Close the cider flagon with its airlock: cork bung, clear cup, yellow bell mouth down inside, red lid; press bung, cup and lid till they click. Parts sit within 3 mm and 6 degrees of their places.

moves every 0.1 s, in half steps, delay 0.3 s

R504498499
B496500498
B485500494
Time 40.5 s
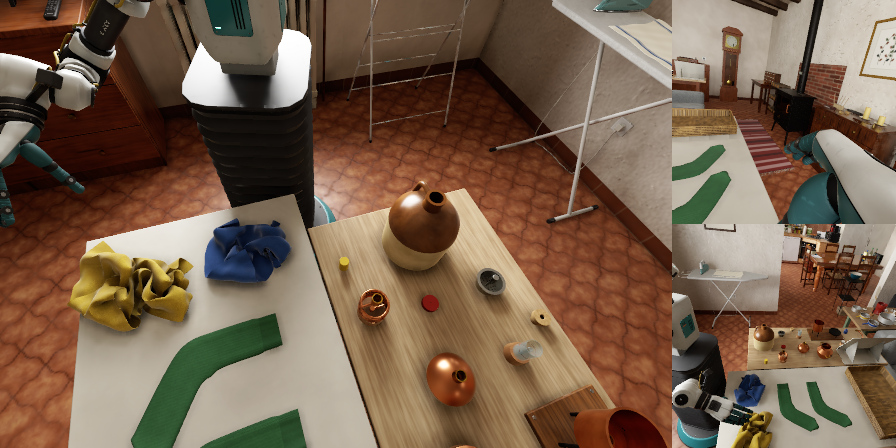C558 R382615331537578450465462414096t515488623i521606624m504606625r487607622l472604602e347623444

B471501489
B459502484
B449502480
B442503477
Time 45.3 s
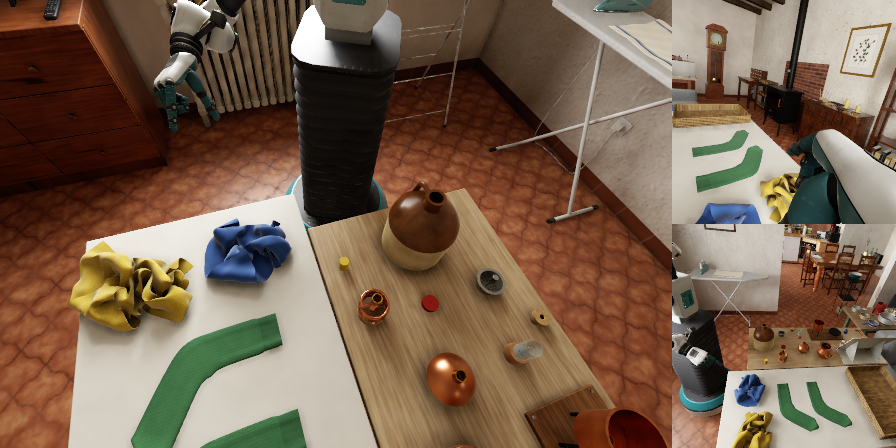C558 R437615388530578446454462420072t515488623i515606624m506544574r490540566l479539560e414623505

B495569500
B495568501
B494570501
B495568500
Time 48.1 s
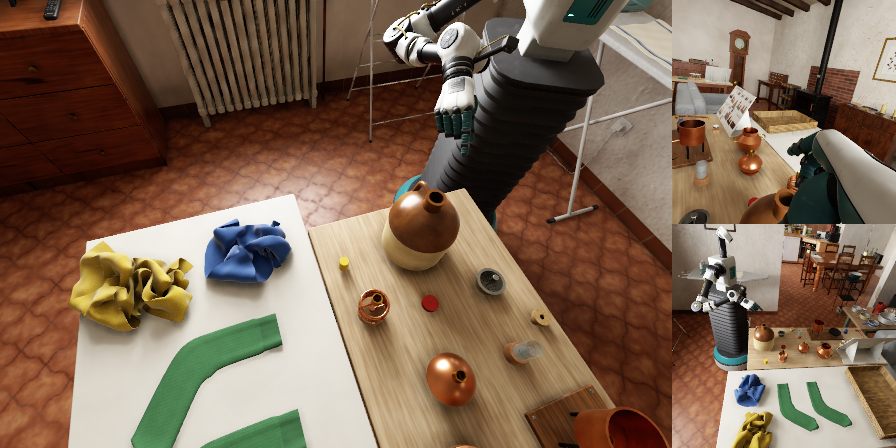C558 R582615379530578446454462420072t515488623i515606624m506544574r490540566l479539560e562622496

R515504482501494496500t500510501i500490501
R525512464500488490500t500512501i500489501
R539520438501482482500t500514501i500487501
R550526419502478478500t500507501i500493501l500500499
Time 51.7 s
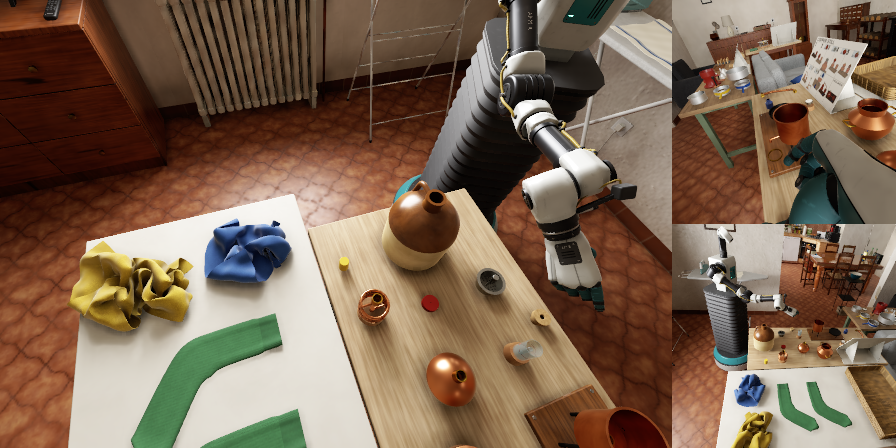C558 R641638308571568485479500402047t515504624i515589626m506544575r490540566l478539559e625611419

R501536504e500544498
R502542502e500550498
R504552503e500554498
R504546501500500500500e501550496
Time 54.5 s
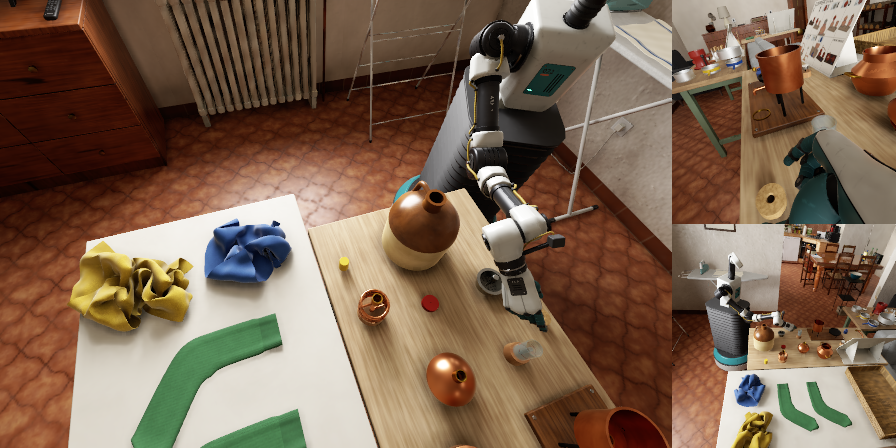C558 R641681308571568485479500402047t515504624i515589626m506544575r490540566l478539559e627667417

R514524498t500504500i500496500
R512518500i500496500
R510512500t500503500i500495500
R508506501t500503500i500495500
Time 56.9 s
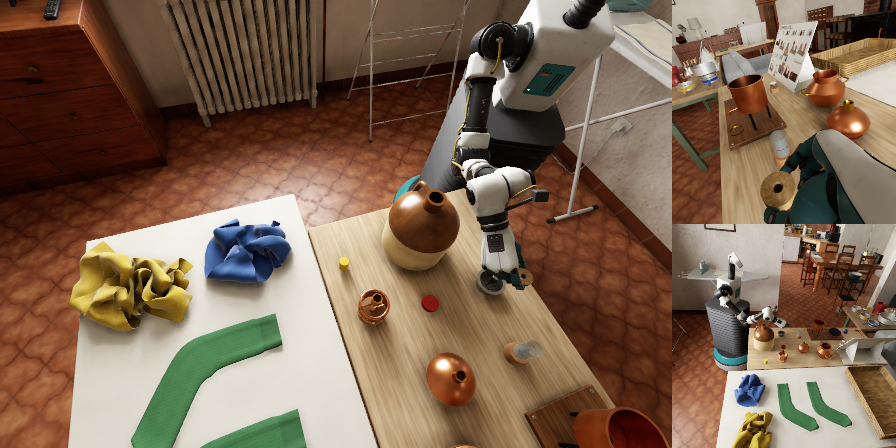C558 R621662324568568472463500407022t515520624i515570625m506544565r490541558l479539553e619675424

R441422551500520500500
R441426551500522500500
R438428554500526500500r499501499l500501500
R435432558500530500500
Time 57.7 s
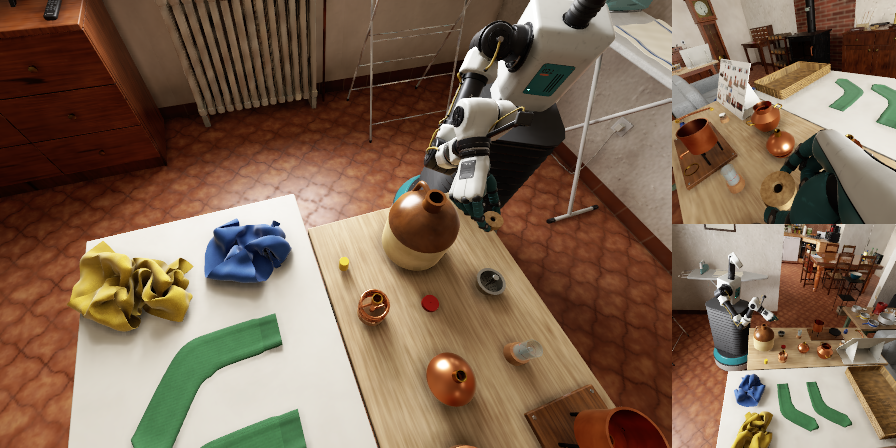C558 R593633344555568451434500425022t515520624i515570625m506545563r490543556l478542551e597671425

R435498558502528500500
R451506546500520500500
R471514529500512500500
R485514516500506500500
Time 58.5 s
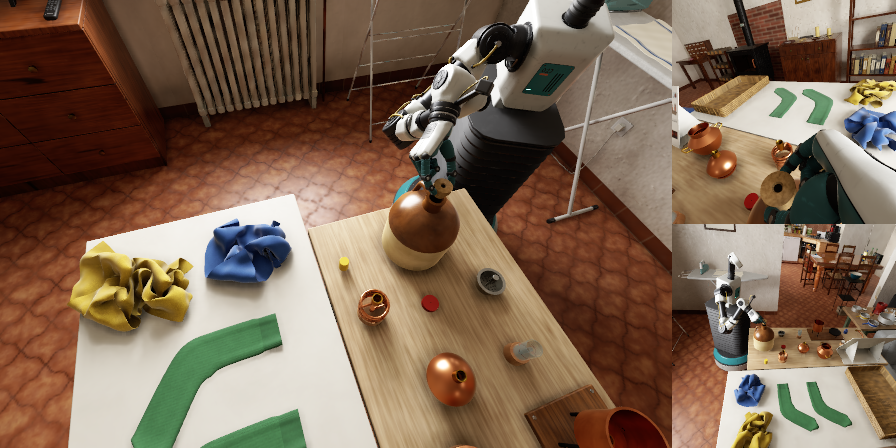C558 R570631362537568437413500450022t515520624i515570625m506545563r490543556l478542551e566666448

R502500502
R502504502500500502500
R502512502
R502516500
R502520500
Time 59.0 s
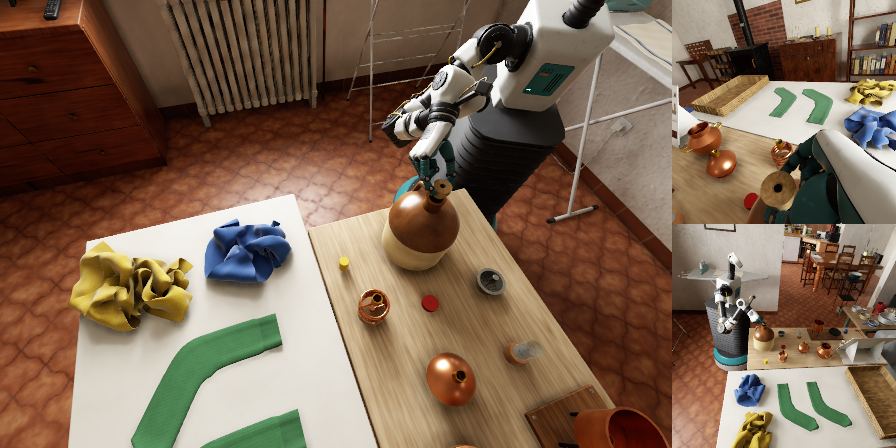C558 R570631362537568437413500450022t515520624i515570625m506545563r490543556l478542551e565666450

R502522500
R504520501
R504512501
R504506501
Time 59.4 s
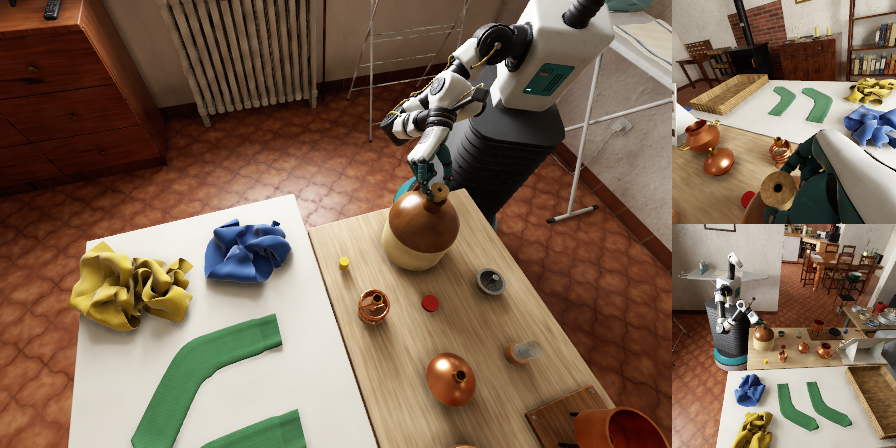C558 R570635362536568437413500450022t515520624i515570625m506545563r490543556l478542551e565667454

hold
hold
R502498500t500509499i501491499
R502494500t499500500i499500500
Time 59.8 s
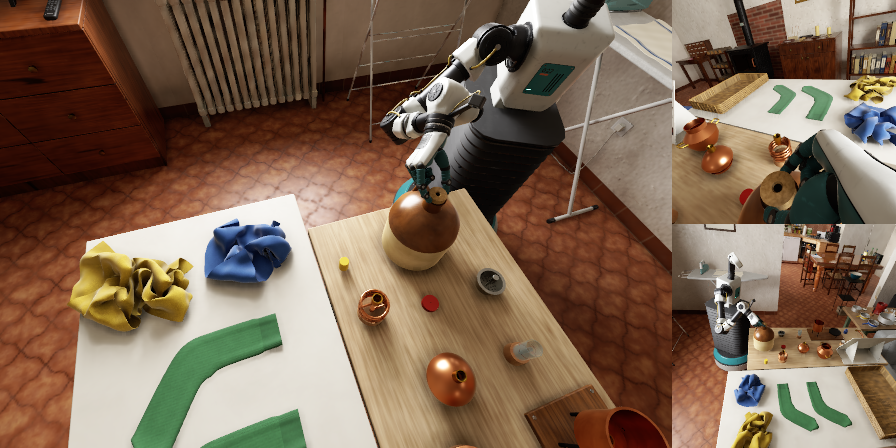C558 R570638362536568436413499450022t516520624i515570625m506545563r490543556l478542551e565669456

R502488500t500498500i500502500
R504480501t500496500i500504500
R510474504t500490500i500512500m500499503r500499502l500499501
R517472509t500486500i500516500m500500506r501497503l501498505
R533478520t500491500i500511500m500499507r500498506l501499503
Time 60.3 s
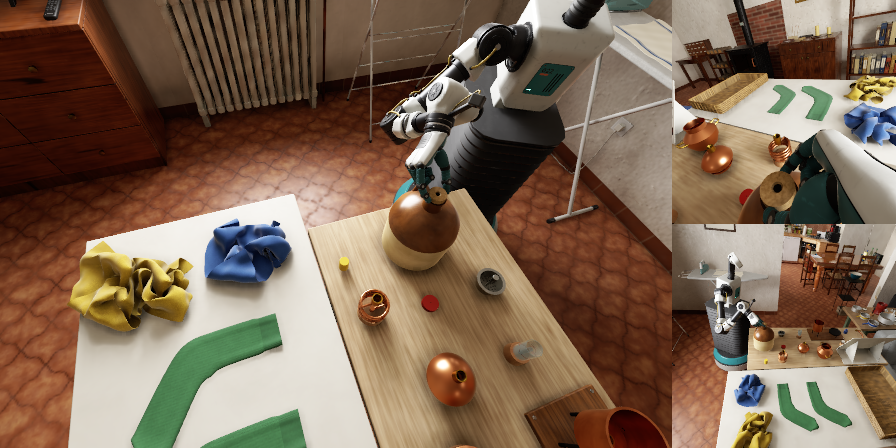C558 R570638362536568437413500450025t515518624i515572626m506545563r490543556l478542551e565669456

R546488528m500500506r500499504l501499505
R543496524500502500500m500500505r500500503l501499504
R528502515r500500502
R515508509m500500502r500500502l500499502
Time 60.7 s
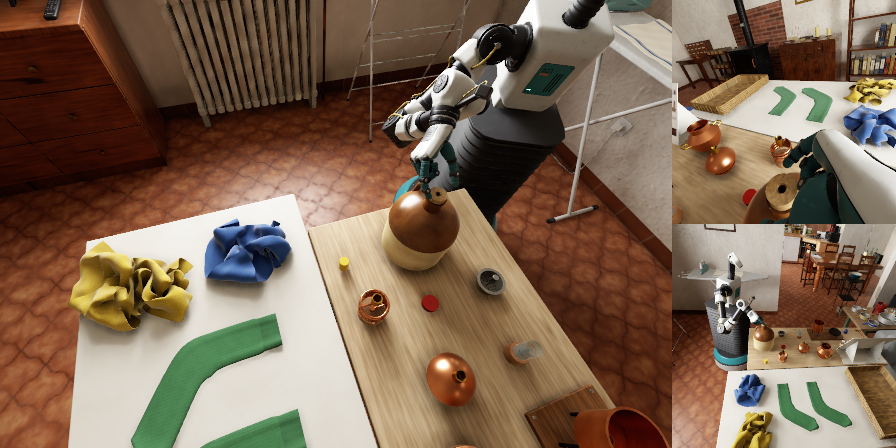C558 R573633364536568437413500450044t515506624i515587626m506544569r490540559l478540554e567669451

R505512505r500500502l500500502
R504514501r500500502
R504514501r500500502
R502518500
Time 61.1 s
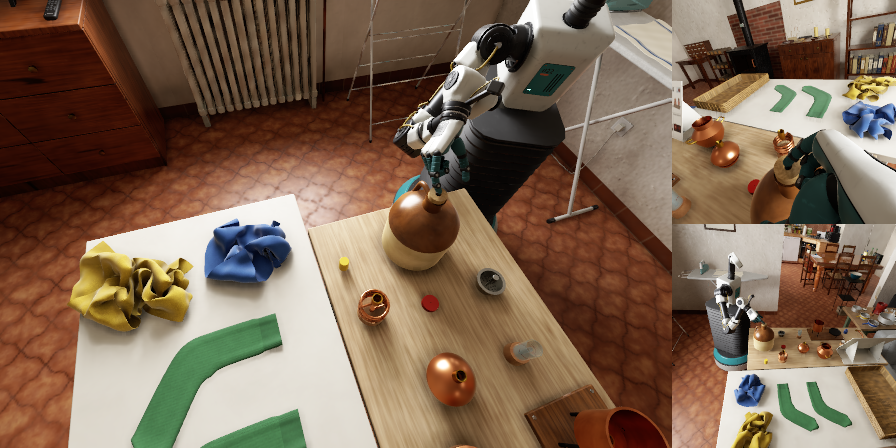C558 R578634367536568436413500451044t515506624i515587626m506544573r490540563l479539558e576674447

R502522498i498500499
hold
Ri495500499
hold
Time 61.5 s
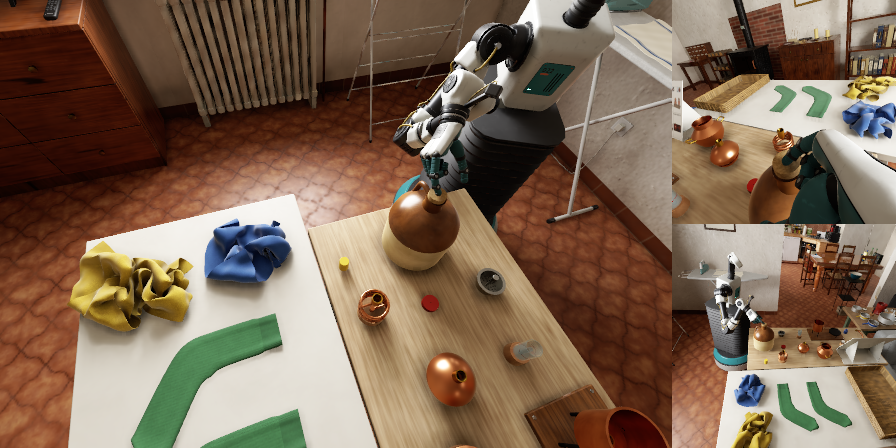C558 R579636368535568435413498451045t515506624i518588626m506544574r490540565l479539560e576676450

Ri494499500
hold
R501518496i493499500
R501522496i493498500
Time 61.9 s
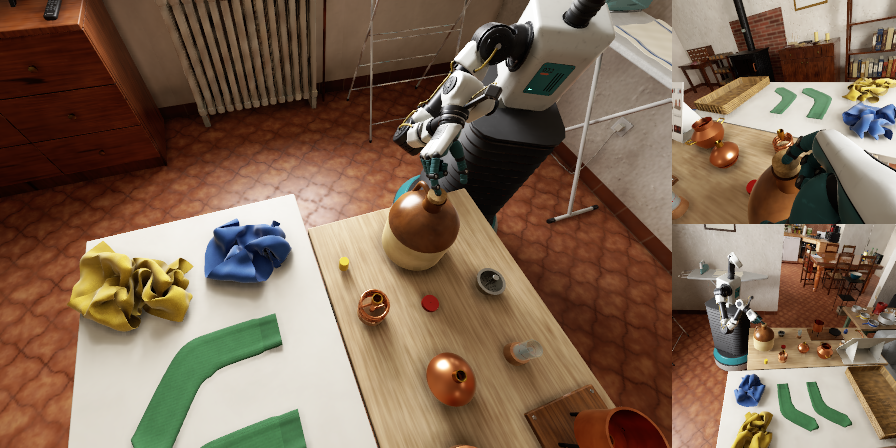C558 R579637368534567434413496451045t515506624i519588625m506544574r490540566l479539560e576676451

R501526496
R501530496
R501536494509500493500
R499538494i492498500
R499542492i491497500
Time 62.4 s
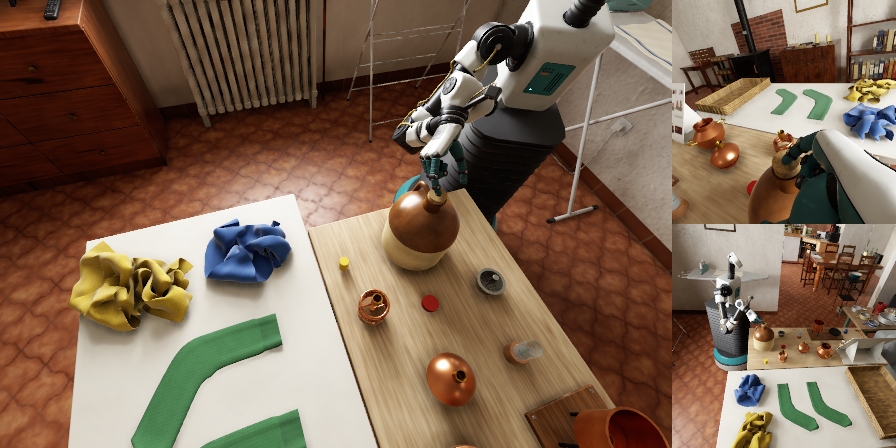C558 R579637368534567434413495450045t515506624i518588626m506544574r490540566l479539560e576677453

R499546492i489496499
R500550490
R499500494500500500500i488495499
R497500493502500498500i487493499
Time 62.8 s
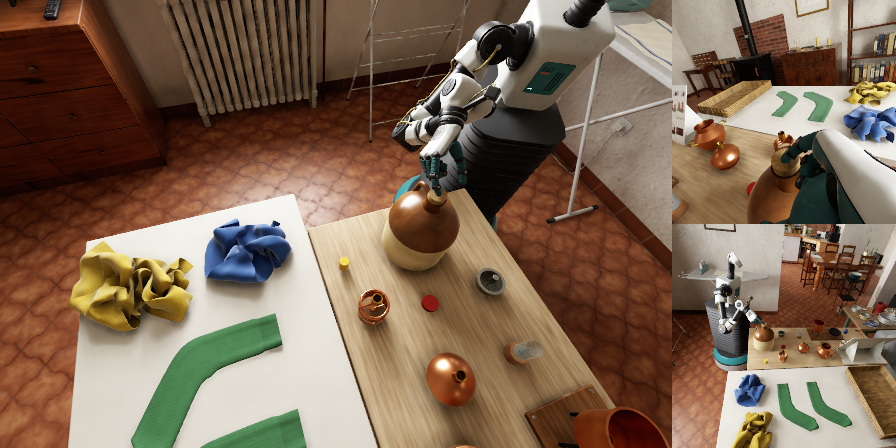C558 R579638369533566433414493450045t515506624i520589626m506544574r490540566l479539560e576677455

Ri488493499
Ri491496499
hold
Ri492497499
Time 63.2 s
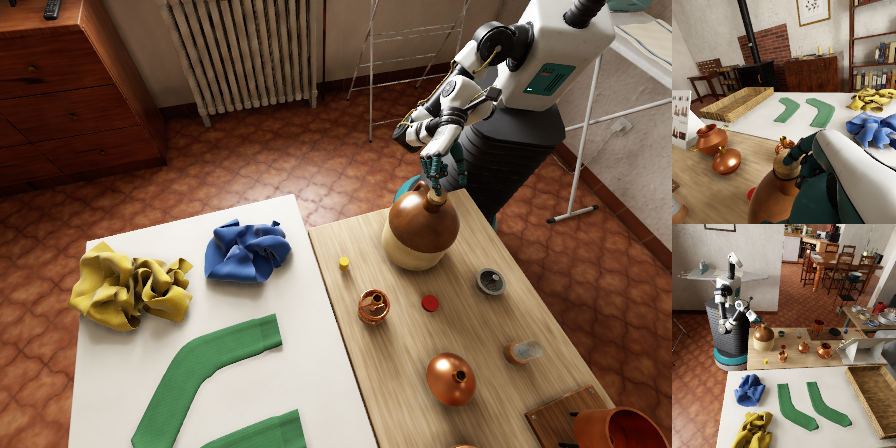C558 R579637368532564431414488450044t515506624i515587626m506544574r490540566l479539560e576678456

R499510504
R499502504i493497499
R499492506i494497499
R501490506
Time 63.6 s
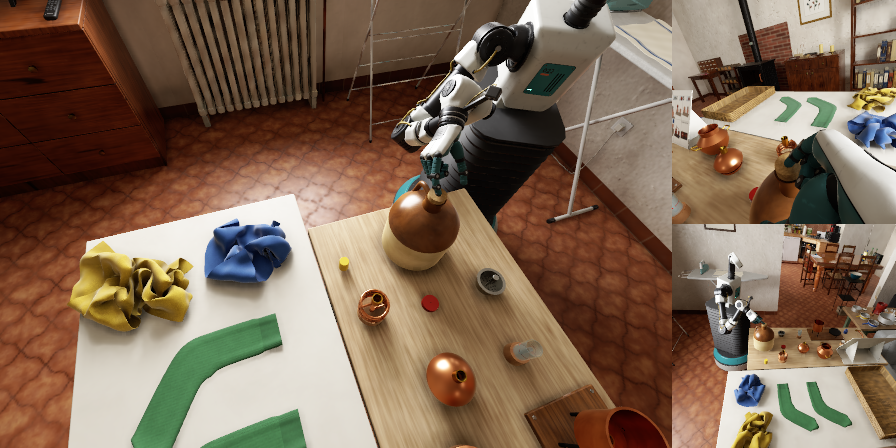C558 R579637367533565431415489449044t515506624i513587626m506544574r490540566l479539560e575678456

R501490504i495498499
R510480490502498498500i496499499
R520470469500494498500
R533466437500488500500i500501499
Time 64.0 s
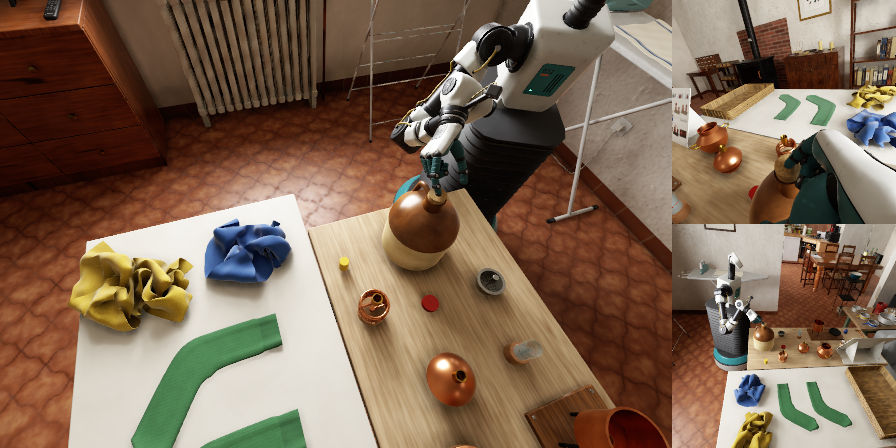C558 R579636368534566432414492449044t515506624i512586626m506544574r490540566l479539560e575676453

R546474412500484500500i502502500
R553490404500484502500
R555506404500486502500i502501501
R550526407500490500500i501500500
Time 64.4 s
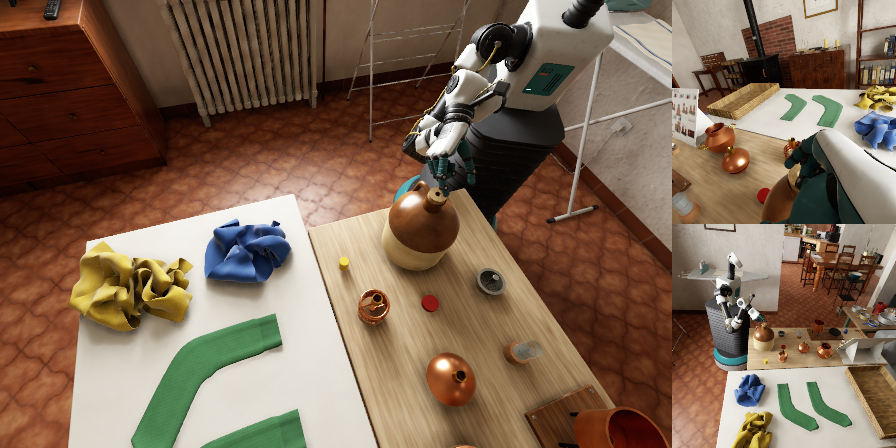C558 R582631361537566434417493445044t515506624i512586625m506544574r490540566l479539560e587676438

R548540411498496500500
R544554412494498497500
R539560413492500497500
R532566418492500497500
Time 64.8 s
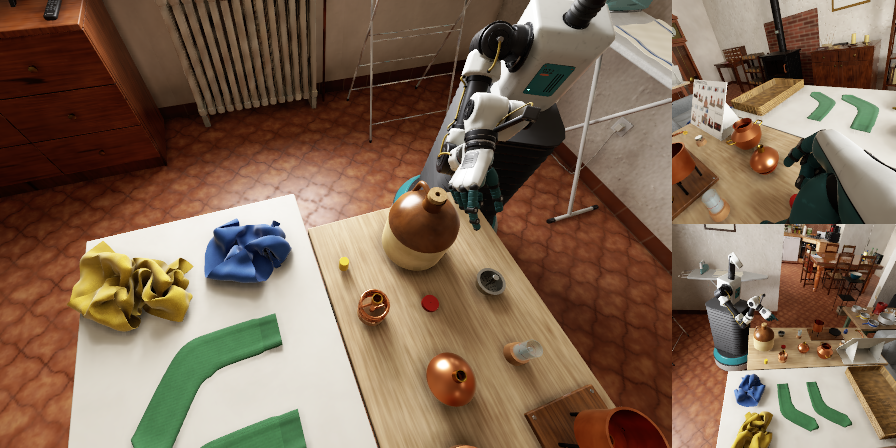C558 R593632341544566439423493436044t515506624i515587626m506544574r490540566l479539560e609672423

R532568418493500495500
R533570416491500492500
R533566416489500492500
R532566418491498494500
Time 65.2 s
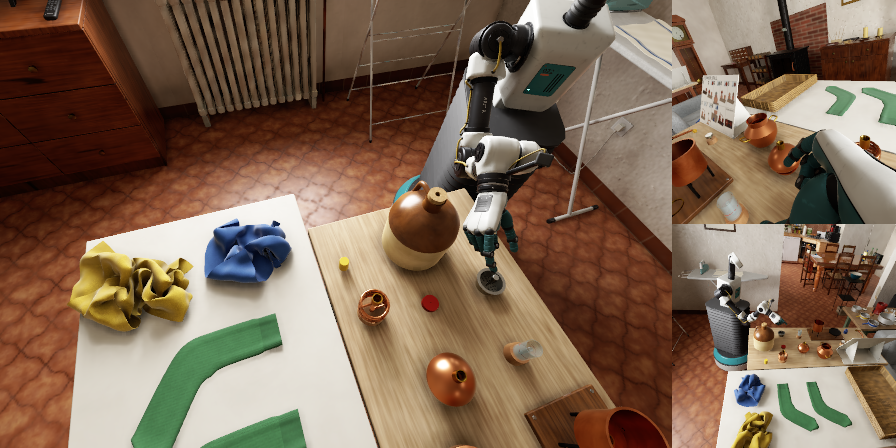C558 R602644323547563438424492435044t515506624i515587625m506544574r490540566l479539560e621673422

R534566419493498495500
R530558432493498495500
R527546448
R520532467
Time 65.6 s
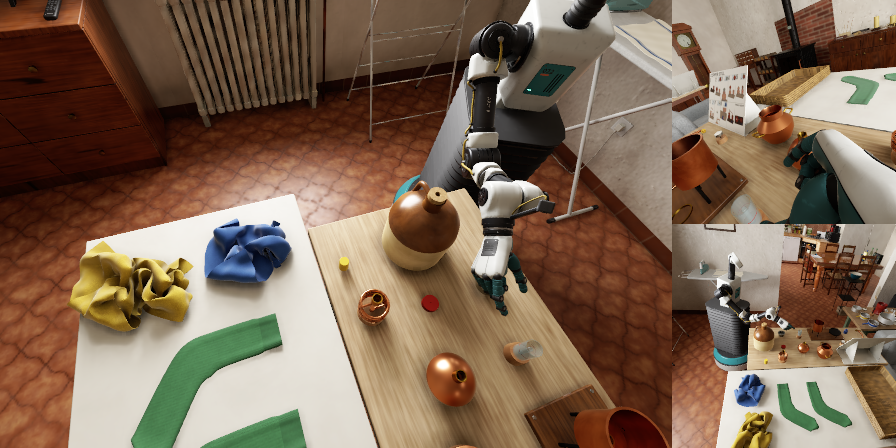C558 R610658304551557436425493434044t515506624i515587625m506544574r490540566l479539560e626671420

R514520480
R506510491
hold
hold
